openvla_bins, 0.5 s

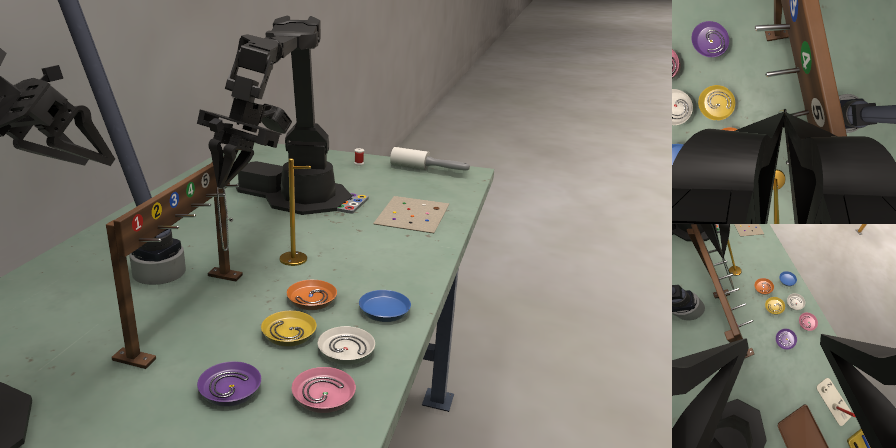R -286 -76 731, 56 54 63, 71 7 -70, 66. L -186 -71 1039, -27 95 14, -81 -31 51, 1. Camera 586, 1 -91 -41

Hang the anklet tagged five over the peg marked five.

128 128 128 128 128 128 255 124 131 132 128 128 128 0
